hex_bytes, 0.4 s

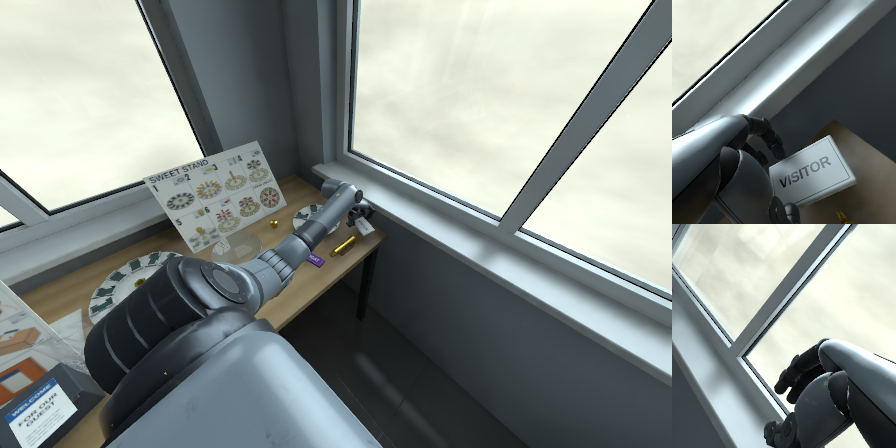R 521 310 116, 15 93 35, 31 -38 87, 30, tips 17 24 123, 26 70 125, 6 70 124, -15 70 121. L 95 621 657, 3 100 2, -80 4 -60, 30, tips 17 -14 109, 27 -78 109, 6 -45 64, -14 -42 56. Base. Head 42 44. Camera 1448, 0 69 72, 100 0 0

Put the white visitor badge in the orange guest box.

800800800800800800B0480080080080080080080080080080080080080881E786800800800D8D800800800800800800800800800800800800800800800800800
